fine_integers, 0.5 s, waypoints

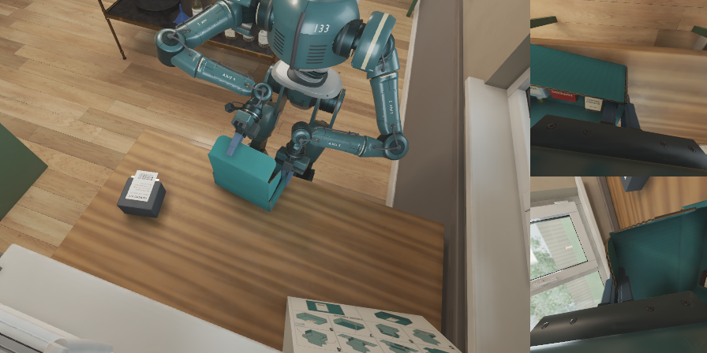R 495 -47 985, 92 -4 -39, -39 2 -92, 2. L 398 115 792, 34 -1 -94, 5 100 1, 9. Base. Camera 926 245 1722, -47 -19 -86, -44 90 4
49546,-4698,98479,-14738,15358,-10135,223,39808,11461,79218,720,27895,-55,895,0,0,0

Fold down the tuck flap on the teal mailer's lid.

49778,-4762,96450,-11155,11563,-12944,0,39793,11452,79225,797,27883,-32,611,10,-6,0
